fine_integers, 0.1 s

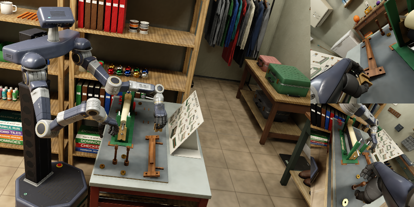R 523 -186 197, -2 0 -100, 30 95 0, 42, tips 15 18 124, 21 75 125, 3 76 125, -12 76 122, -27 78 109. L 661 220 86, 9 -13 -99, -58 80 -16, 25, tips 16 -26 124, 21 -67 125, 4 -66 125, -13 -66 121, -28 -63 109. Base. Camera 1176 -1372 1114, -29 84 -46, 91 39 14
52274,-18575,19706,-4692,-30866,-12,4247,1528,1804,12405,2121,7538,12504,345,7565,12512,-1210,7620,12204,-2716,7836,10880,66123,22006,8585,-9493,29313,-2303,2492,1579,-2646,12411,2063,-6660,12539,388,-6617,12461,-1276,-6562,12131,-2802,-6320,10925,0,0,0

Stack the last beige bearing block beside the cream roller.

52278,-18564,19702,-4692,-30866,-25,4248,1539,1892,12409,2115,7474,12500,348,7570,12508,-1207,7625,12200,-2707,7842,10877,65561,21187,11453,-9388,29417,-2194,1016,1579,-4548,11910,2022,-5372,12166,409,-6092,12282,-1262,-6396,12071,-2772,-6345,10920,1,-17,-6
